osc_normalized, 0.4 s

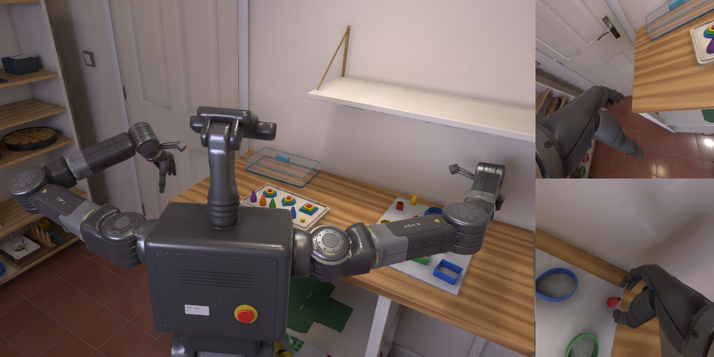R 468 -759 64, 0 0 -100, 77 -64 0, 47, tips 15 16 124, 24 77 125, 6 78 125, -10 41 66, -21 39 59. L 446 270 136, 0 0 -100, -100 0 0, 96, tips 15 12 123, 21 -106 124, 4 -106 125, -13 -107 122, -28 -104 102. Base. Camera -617 -131 758, 87 5 -49, 8 -100 2

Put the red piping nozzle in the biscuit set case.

[-0.009, 0.012, -0.159, 0.000, 0.000, 0.000, 0.50, 0.000, 0.068, 0.000, 0.000, -0.081, 0.000, 0.001, -0.071, 0.000, 0.000, 0.000, 0.000, 0.000, 0.000, 0.000, 0.000, 0.000, 0.000, 0.000, 0.000, 0.000, -1.00, 0.000, 0.000, 0.000, 0.000, 0.000, 0.000, 0.000, 0.000, 0.000, 0.000, 0.000, 0.000, 0.000, 0.000, 0.000, 0.000, 0.000, 0.000]
